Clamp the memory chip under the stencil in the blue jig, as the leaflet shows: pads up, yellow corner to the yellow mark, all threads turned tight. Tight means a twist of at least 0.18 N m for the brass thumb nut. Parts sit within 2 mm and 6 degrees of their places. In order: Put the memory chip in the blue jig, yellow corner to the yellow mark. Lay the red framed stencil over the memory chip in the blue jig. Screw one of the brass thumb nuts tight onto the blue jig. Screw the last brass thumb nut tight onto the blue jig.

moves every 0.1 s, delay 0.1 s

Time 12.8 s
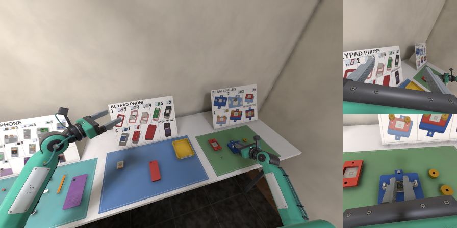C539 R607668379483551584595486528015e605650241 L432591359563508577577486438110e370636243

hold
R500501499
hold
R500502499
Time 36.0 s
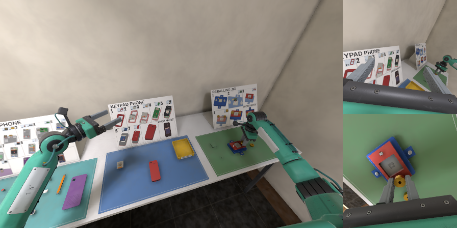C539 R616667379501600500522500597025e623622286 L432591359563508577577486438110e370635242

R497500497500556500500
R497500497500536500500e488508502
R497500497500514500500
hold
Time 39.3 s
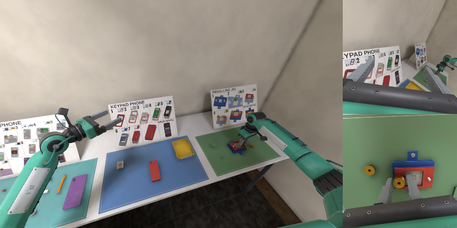C539 R615668379500600500414500450031e633609287 L432591359563508577577486438110e370636242

R499499499500444500500
R500498499500444500500
R500498499500443500500
R500498499500443500500
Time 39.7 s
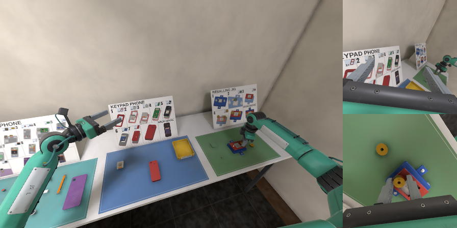C539 R615668379500600500479500402031e635605288 L432591359563508577577486438110e370636242

R499498499500443500500
R499499499500443500500
R500499499500443500500
R500498500500443500500
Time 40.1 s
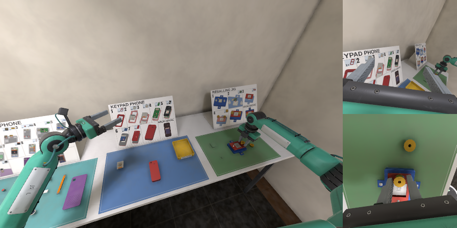C539 R615668379500600500558500419031e636602288 L432591359563508577577486438110e370636242

R500498499500447500500
R500499499500466500500
R499499499500487500500
hold
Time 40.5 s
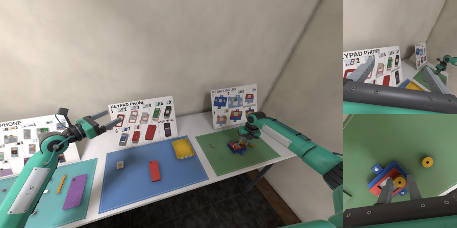C539 R615668379500600500597500476031e637600289 L432591359563508577577486438110e370636242

hold
hold
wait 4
R499498498500503500491
R499498498500509500500
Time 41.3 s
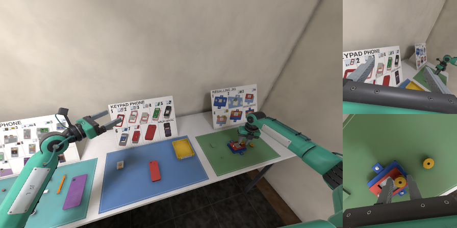C539 R615668379500600500597500477031e637600289 L432591359563508577577486438110e370636242

R499499499501527500500e499501502
R499499499501545500500
R499499499500554500496
R499499499500557500500
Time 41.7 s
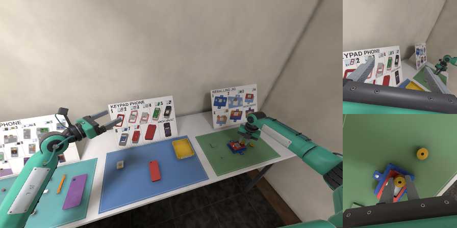C539 R615668379500600500576500435024e637600289 L432591359563508577577486438110e370636242

R499499499501557500500
R499499498501557500500
R499499498501557500500
R499499498500557500500
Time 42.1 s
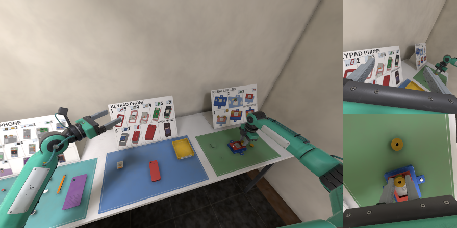C539 R615668379500600500503500400024e636603288 L432591359563508577577486438110e370636242

R499499498500557501500
R499499498501556501500
R499499497500557500500e495507500
R499499497500558500500
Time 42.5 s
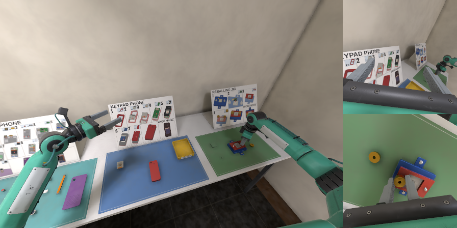C539 R615668379500600501428500431024e634607287 L432591359563508577577486438110e370636242

R499499497500557500500
R498499497500557500500
R498499496500556500500
R498499496500557500500
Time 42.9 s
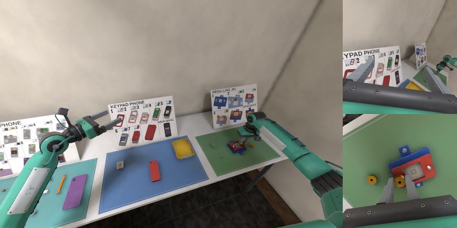C539 R615668379500600501400500507024e632611287 L432591359563508577577486438110e370636242

R498499496500557501500
R497499496500557501500
R497499496500557501500e491511501
R497499497500557501500
